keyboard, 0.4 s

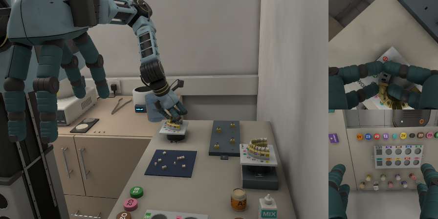R -128 114 333, 0 100 0, 23 0 97, 112, tips 19 -66 131, 19 66 131, -19 66 131, -19 -66 131. L 14 432 1011, 32 92 23, 57 0 -82, 0, tips 19 7 108, 19 -7 108, -19 -13 109, -19 14 109. Base. Camera 489, -3 36 93, 100 8 0

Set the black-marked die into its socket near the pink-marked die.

L> f1
